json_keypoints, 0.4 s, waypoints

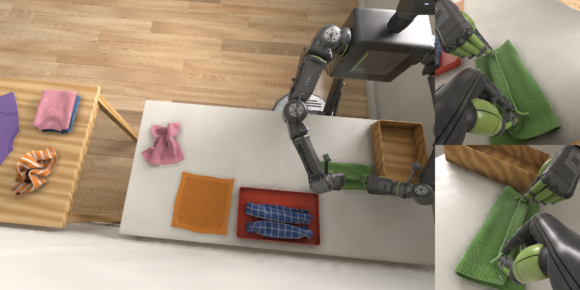R 520 -100 41, -35 0 -93, 0 100 1, 0, tips 16 40 123, 17 55 125, 7 45 62, -10 43 56, -22 42 51. L 521 66 40, -35 0 -94, 0 100 0, 0, tips 15 -38 125, 16 -53 126, 6 -45 63, -10 -43 56, -22 -42 51. Base. Camera 765 -585 1125, -29 -3 -96, -10 99 0
{"right": {"points": [563.0, -100.6, 153.5, 520.5, -110.1, 41.2, 520.4, -90.1, 41.4], "thumb": [15.8, 40.2, 122.9], "index": [16.8, 55.0, 124.6], "middle": [6.6, 44.9, 62.3], "ring": [-10.2, 43.0, 55.8], "little": [-21.9, 41.6, 50.8]}, "left": {"points": [562.7, 65.9, 152.8, 521.2, 76.5, 40.3, 521.2, 56.5, 40.2], "thumb": [14.9, -38.0, 124.9], "index": [16.3, -53.1, 126.1], "middle": [6.3, -44.9, 62.8], "ring": [-10.0, -43.5, 55.7], "little": [-21.8, -41.6, 50.7]}, "base": [0.0, 0.0, 0.000]}

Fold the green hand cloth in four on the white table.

{"right": {"points": [575.3, -100.3, 142.2, 531.1, -109.8, 30.6, 531.0, -89.8, 30.7], "thumb": [18.5, 67.3, 109.5], "index": [21.7, 27.5, 109.4], "middle": [6.6, 45.0, 62.3], "ring": [-10.6, 42.6, 56.0], "little": [-21.4, 41.7, 51.2]}, "left": {"points": [576.0, 65.8, 142.2, 533.0, 76.9, 30.3, 533.0, 56.6, 30.1], "thumb": [18.9, -72.8, 108.0], "index": [23.6, -18.5, 106.9], "middle": [6.3, -44.7, 62.8], "ring": [-10.1, -43.7, 55.5], "little": [-21.4, -41.6, 50.7]}}
